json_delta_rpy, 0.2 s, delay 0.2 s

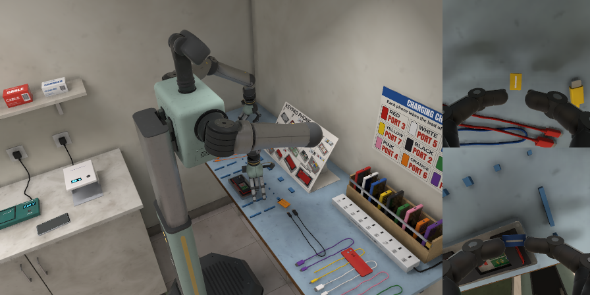R 300 -22 901, 0 0 -100, -31 -95 0, 19, tips 0 -21 129, 23 94 136, 0 16 130, -23 94 136. L 577 506 878, 2 1 -100, 100 -2 2, 17, tips 0 18 129, 23 -102 129, 0 -16 130, -23 -103 129. Base. Camera -286 -1141 2066, 29 75 -59, 90 -43 -10

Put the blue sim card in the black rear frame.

{"right": {"position": {"x": -16.9, "y": 15.7, "z": -5.2}, "rotation": {"roll": -0.3, "pitch": 0.1, "yaw": 7.1}, "grip": 0.12}, "left": {"grip": 0.14}}
